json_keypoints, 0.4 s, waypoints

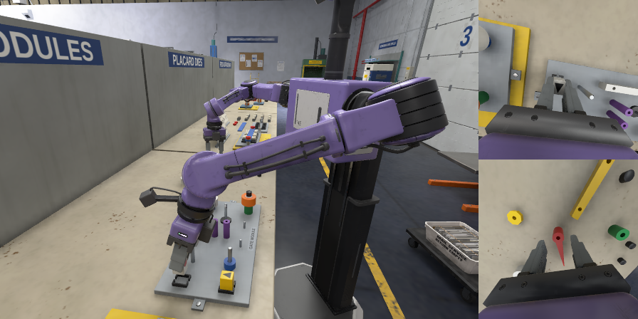R 409 -297 935, 0 0 -100, -100 1 0, 48. L 616 327 933, 27 -13 -95, -44 -90 0, 21. Base. Camera 624 744 1307, -29 -89 -35, -95 30 2
{"right": {"points": [408.6, -296.2, 1055.0, 442.8, -297.0, 935.0, 375.0, -296.2, 934.9]}, "left": {"points": [584.6, 343.3, 1047.6, 607.5, 309.0, 933.1, 625.3, 345.6, 932.9]}, "base": [0.0, 0.0, 0.000]}

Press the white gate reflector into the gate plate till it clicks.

{"right": {"points": [408.6, -297.0, 1054.7, 442.7, -297.7, 934.7, 374.9, -297.0, 934.6]}, "left": {"points": [584.4, 342.7, 1034.7, 612.3, 317.9, 920.2, 621.0, 335.9, 920.2]}}
